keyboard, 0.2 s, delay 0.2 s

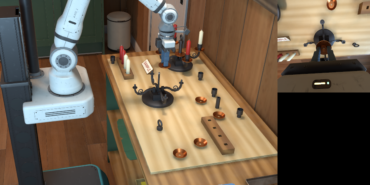R 136 789 1564, -1 100 0, 24 0 -97, 23. Base. Camera 998, 1 52 85, 100 -3 0

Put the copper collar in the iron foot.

> a3 f4 s1 x10
